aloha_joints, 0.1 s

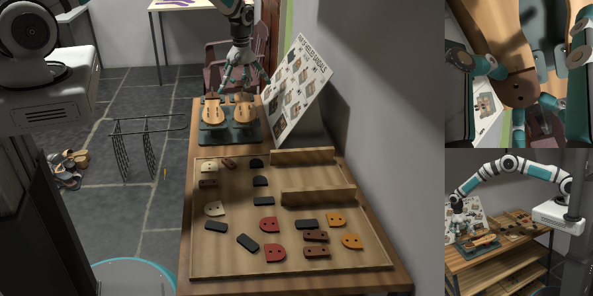R joints -33 65 63 0 52 -64, 629 376 923, 0 0 -100, -12 99 0, 52, tips 0 -34 137, 98 -32 141, 20 27 135, -20 27 134, -97 -32 141. Torso joints 815. Base. Camera 297 -762 1442, 17 81 -56, 97 -24 -4
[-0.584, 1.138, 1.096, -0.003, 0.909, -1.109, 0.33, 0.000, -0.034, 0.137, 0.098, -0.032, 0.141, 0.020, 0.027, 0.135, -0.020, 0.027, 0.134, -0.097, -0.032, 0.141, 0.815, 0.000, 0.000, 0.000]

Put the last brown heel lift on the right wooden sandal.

[-0.584, 1.145, 1.091, -0.002, 0.905, -1.106, 0.23, 0.000, -0.031, 0.135, 0.102, -0.033, 0.138, 0.019, 0.024, 0.134, -0.019, 0.024, 0.133, -0.097, -0.031, 0.142, 0.815, 0.000, 0.000, 0.000]
